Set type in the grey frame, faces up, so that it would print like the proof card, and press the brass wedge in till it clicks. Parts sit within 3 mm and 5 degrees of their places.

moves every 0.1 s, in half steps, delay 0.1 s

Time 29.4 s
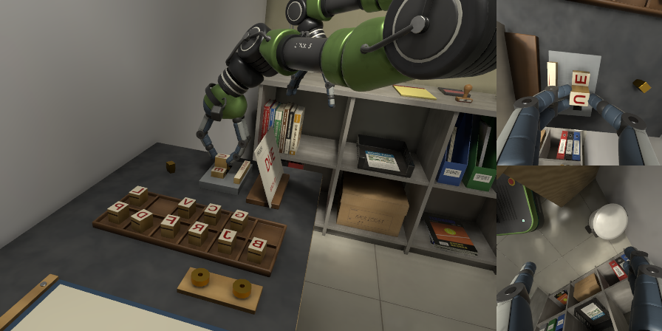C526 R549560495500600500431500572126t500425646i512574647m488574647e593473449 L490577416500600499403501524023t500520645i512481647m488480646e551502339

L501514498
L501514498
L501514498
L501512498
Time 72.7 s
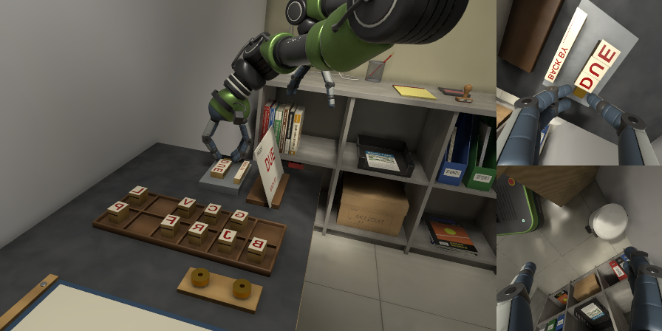C526 R549560495500600500431500572126t500425646i512574647m488574647e593473449 L492581427500600500402500480022t500520645i512481647m488481646e544496357

L505412496505500506500t500505500i500496500m500495500
L516390485516502519500t500513500i500487500m500487500
L527378470526502532500t500518500i500482500m500482500
L538372456536504542500
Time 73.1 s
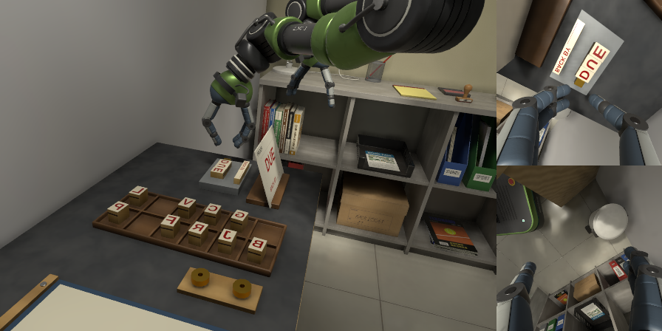C526 R549560495500600500431500572126t500425646i512574647m488574647e593473449 L492570427496600503402497480031t500525645i512477647m488476646e547498352

L540370445541504545500
L539372440542504541500
L536382437540502534500
L530426445531502515500
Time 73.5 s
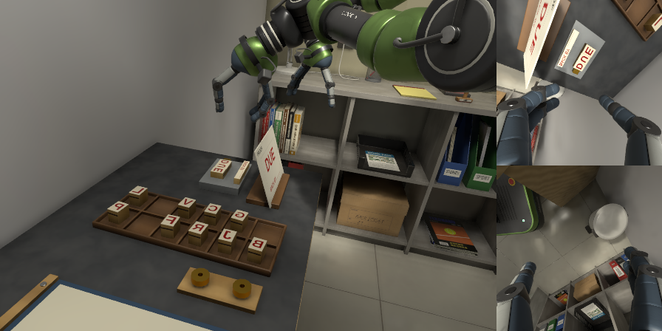C526 R549560495500600500431500572126t500425646i512574647m488574647e593473449 L498550421474594523404479479058t500538645i512463647m488463646e558504330

L523478455521500495500
L513518469509500484500
L506532485501500481500
L503526492
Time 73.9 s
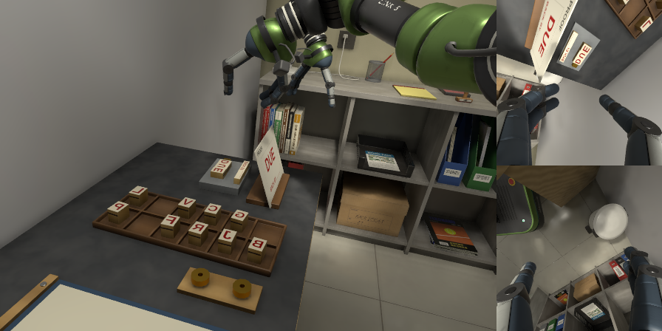C526 R549560495500600500431500572126t500425646i512574647m488574647e593473449 L501542413472589536405479477059t500539645i512462647m488462646e563504316

hold
hold
hold
hold
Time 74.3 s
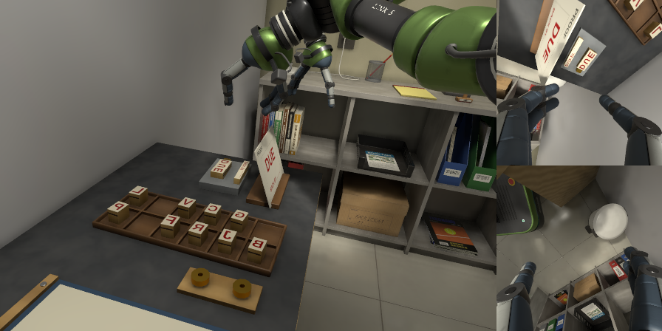C526 R549560495500600500431500572126t500425646i512574647m488574647e593473449 L502545413476591535404484477059t500539645i512462647m488462646e563504316

hold
hold
hold
hold
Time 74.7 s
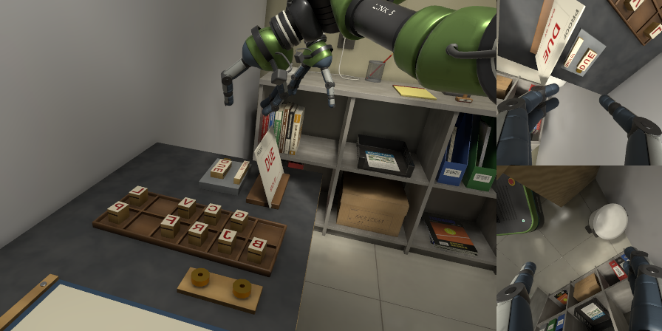C526 R549560495500600500431500572126t500425646i512574647m488574647e593473449 L502545412476591535404484477059t500539645i512462647m488462646e563504316

hold
hold
hold
hold
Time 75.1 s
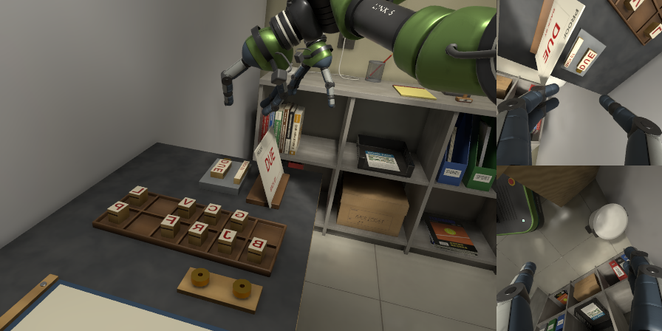C526 R549560495500600500431500572126t500425646i512574647m488574647e593473449 L502545412476591535404484477059t500539645i512462647m488462646e563504316

done
